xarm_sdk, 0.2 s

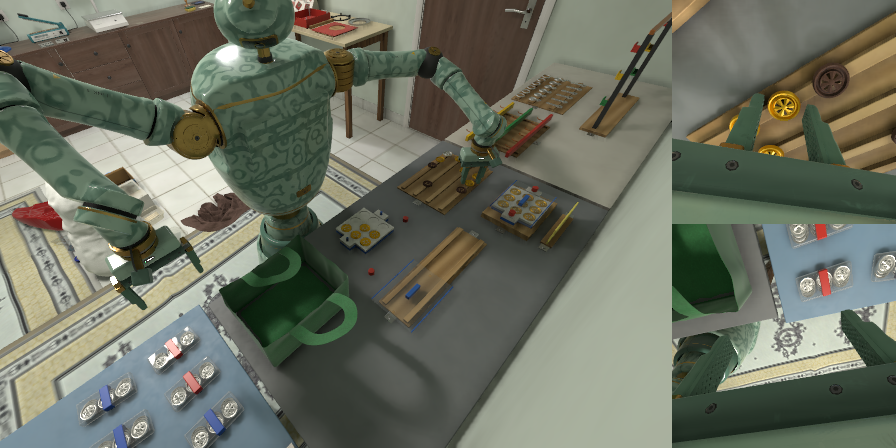R 310 -455 215, 0 0 -100, 0 -100 0, 110. L 482 480 26, -1 0 -100, -71 -71 1, 41. Base. Camera 811 -423 741, -53 44 -73, 68 73 -6
right.set_servo_cartesian([309.8, -455.4, 215.1, -180.0, 0.0, 0.0])
right.set_gripper_position(850)
left.set_servo_cartesian([482.0, 480.2, 25.8, 179.7, 0.3, -44.8])
left.set_gripper_position(315)
base.move(0.0, 0.0, 0.0)

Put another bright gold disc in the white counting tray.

right.set_servo_cartesian([309.7, -455.7, 215.0, -180.0, 0.0, 0.0])
left.set_servo_cartesian([481.7, 480.0, 22.3, 179.7, 0.3, -44.8])
